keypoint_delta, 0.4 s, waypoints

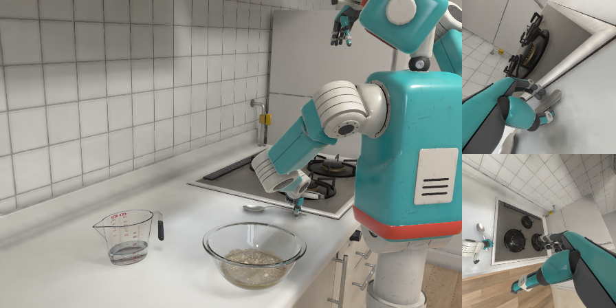R 262 19 1117, 0 100 0, -24 0 97, 63, tips 10 -8 81, 14 69 82, 3 70 83, -8 70 80, -19 69 68. L 205 492 1224, 3 98 18, -17 18 -97, 23, tips 9 -16 81, 16 -49 83, 4 -49 83, -7 -27 44, -14 -26 40. Camera 504, 1 26 97, 100 -3 0

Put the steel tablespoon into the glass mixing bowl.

R500500500 L500502499504496523496504479t501495502i500511500m500510500r500500500l500500500
